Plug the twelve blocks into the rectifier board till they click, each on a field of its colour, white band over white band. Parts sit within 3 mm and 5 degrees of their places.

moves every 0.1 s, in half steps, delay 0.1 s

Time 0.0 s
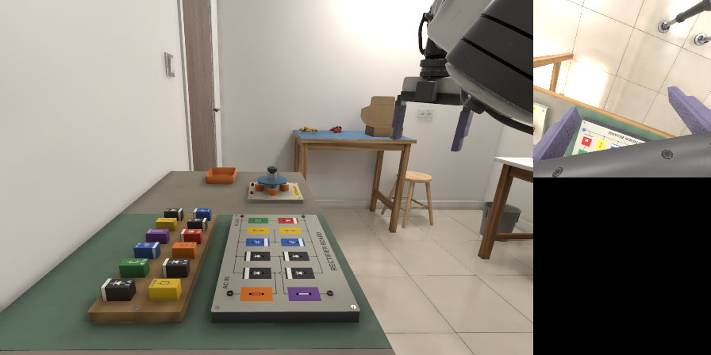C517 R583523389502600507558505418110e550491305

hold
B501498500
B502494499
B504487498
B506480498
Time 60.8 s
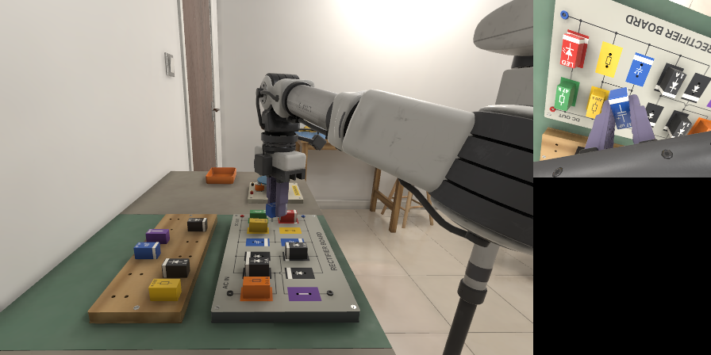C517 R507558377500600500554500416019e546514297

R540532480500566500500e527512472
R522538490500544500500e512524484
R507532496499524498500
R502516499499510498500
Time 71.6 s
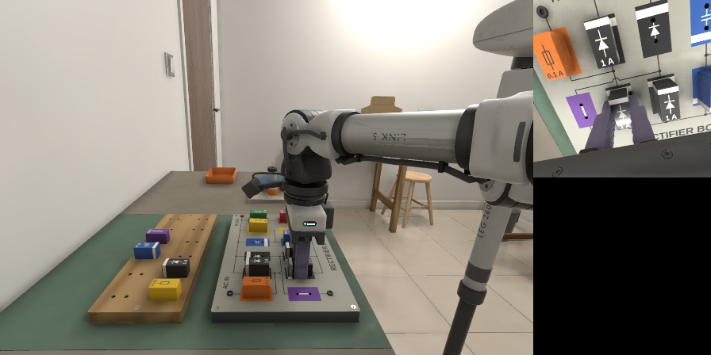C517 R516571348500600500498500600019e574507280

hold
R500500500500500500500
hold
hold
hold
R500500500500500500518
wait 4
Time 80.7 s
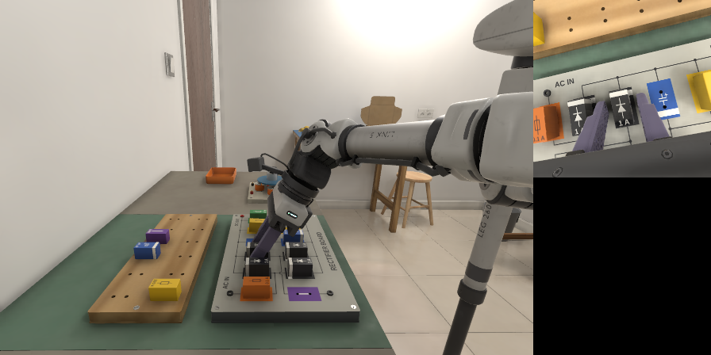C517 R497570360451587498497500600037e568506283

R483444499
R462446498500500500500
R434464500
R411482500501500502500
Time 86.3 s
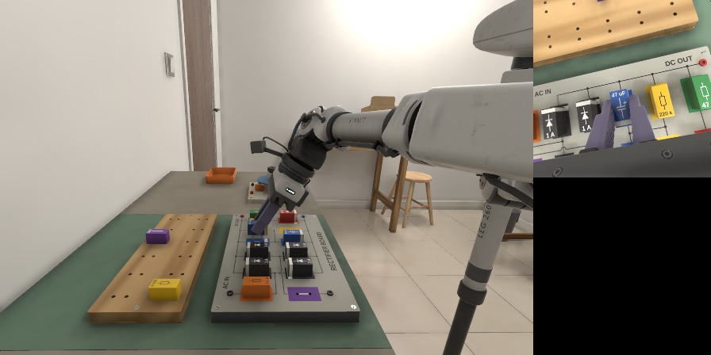C517 R496565372449586498497500600019e557507289

R501516498
R499520498502500499500
R500526500501500498500
R500534500
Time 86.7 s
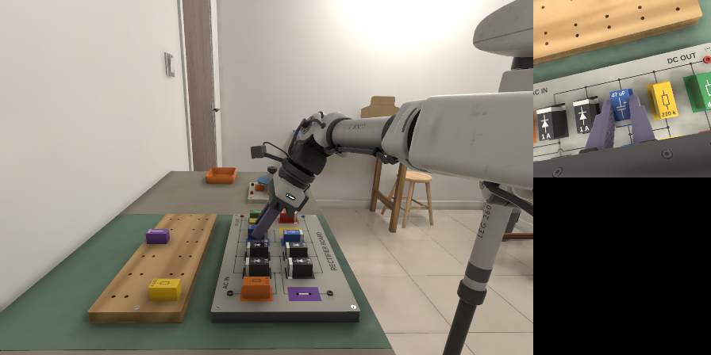C517 R496568372449586499497500600019e557508289

R502542499498500494500
R502550501500500492500
R502546499
R502544499
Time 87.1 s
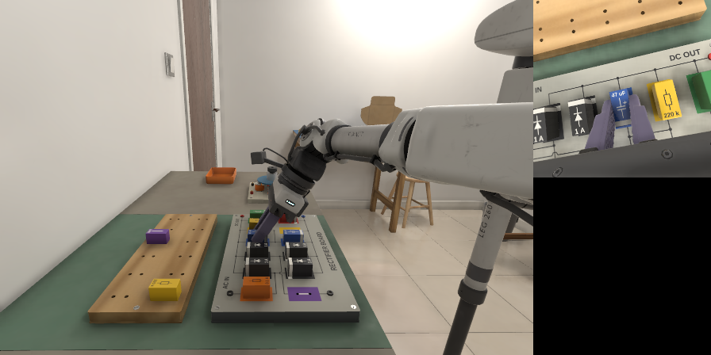C517 R496570372449586498497500600019e556510289

R502522499500500494500
R500500500499500498500
R500496500
hold
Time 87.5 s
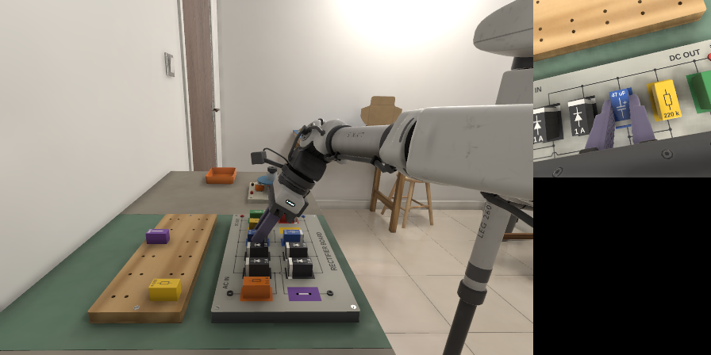C517 R496570372449586499497500600019e557509289

hold
R500500500
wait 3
R500500500500500500518
hold
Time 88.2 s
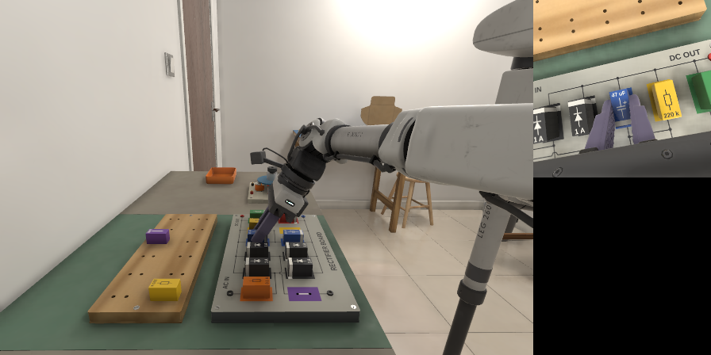C517 R496570372449586499497500600019e557509289

hold
hold
R500498500
R502480499
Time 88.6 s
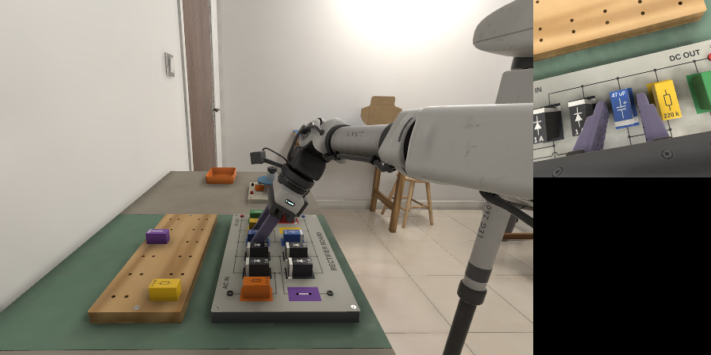C517 R496570372449586499497500600037e557509289

R500456500
R484444500
R462446498499500498500
R434464500
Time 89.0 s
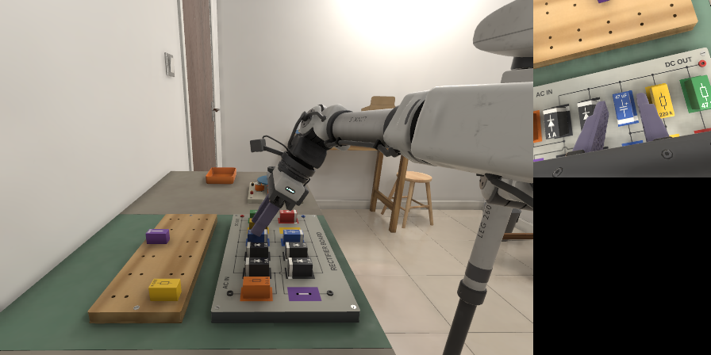C517 R495563372449586499497500600037e558506289

R411482500499500498500
R396496500499500498500
R390500500499500498500
R389502498499500498500
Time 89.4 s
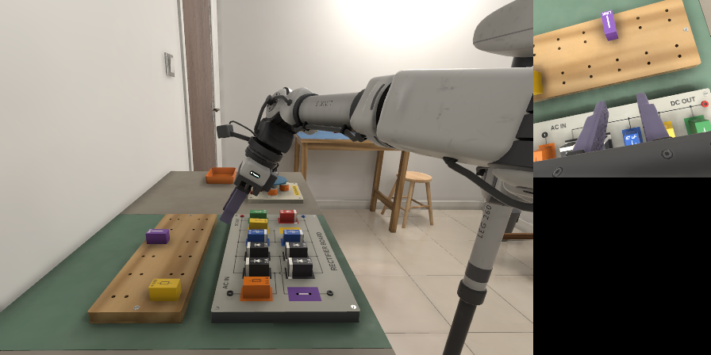C517 R479558372451587499497500600037e552506294

R390502500499500498500
R398506499499500498500
R409508501
R431516498499500498500
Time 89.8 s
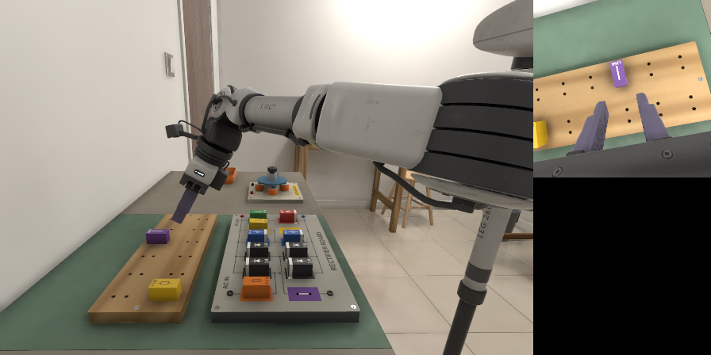C517 R456558372453588499497500600037e542509304

R454522498
R477520500
R492510500
hold
